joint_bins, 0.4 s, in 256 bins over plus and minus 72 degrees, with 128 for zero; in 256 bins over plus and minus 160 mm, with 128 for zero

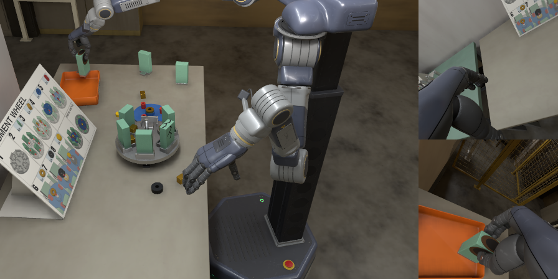R joints 49 78 -98 48 65 -44 36, 661 -460 143, 0 0 -100, 91 -42 0, 19, tips 15 29 124, 23 63 126, 6 63 125, -10 42 56, -22 42 51. L joints 75 32 -21 120 46 -116 -22, 341 419 275, 0 0 -100, -100 0 0, 96, tips 15 12 123, 21 -106 124, 4 -106 125, -13 -107 122, -28 -104 102. Torso joints 661. Base. Camera 527 1099 987, -19 -74 -64, -98 22 4

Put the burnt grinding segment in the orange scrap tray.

127 126 128 125 127 130 127 11 128 128 128 128 128 128 128 128 128 128 128 128 128 128 128 128 128 128 128 128 128 128 255 128 128 128 128 128 128 128 128 128 128 128 128 128 128 128 128 128 128 128
